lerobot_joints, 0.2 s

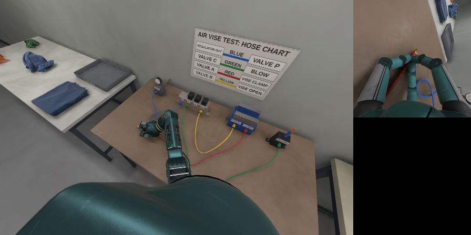R joints -38 25 74 49 -107 -1, 358 446 24, -5 85 -52, 85 31 42, 4, tips 0 -12 152, 6 3 150, -11 6 152. Torso joints 684. Base. Camera 95 39 711, 52 30 -80, 51 -86 0
{"j1.pos": -37.8, "j2.pos": 25.4, "j3.pos": 74.4, "j4.pos": 48.6, "j5.pos": -107.3, "j6.pos": -1.5, "grip.pos": 3, "thumb_x.pos": 0.0, "thumb_y.pos": -12.0, "thumb_z.pos": 152.2, "index_x.pos": 6.0, "index_y.pos": 3.4, "index_z.pos": 150.3, "middle_x.pos": -10.8, "middle_y.pos": 6.2, "middle_z.pos": 152.5, "t1.pos": 684.1, "forward.pos": 0.0, "left.pos": 0.0, "turn_left.pos": 0.0}

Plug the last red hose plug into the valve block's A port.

{"j1.pos": -35.8, "j2.pos": 21.4, "j3.pos": 83.2, "j4.pos": 51.8, "j5.pos": -104.6, "j6.pos": 4.2, "grip.pos": 0, "thumb_x.pos": 0.0, "thumb_y.pos": -9.0, "thumb_z.pos": 151.2, "index_x.pos": 5.4, "index_y.pos": 3.7, "index_z.pos": 150.5, "middle_x.pos": -6.8, "middle_y.pos": 3.2, "middle_z.pos": 150.4, "t1.pos": 684.2, "forward.pos": 0.1, "left.pos": 0.0, "turn_left.pos": 0.0}
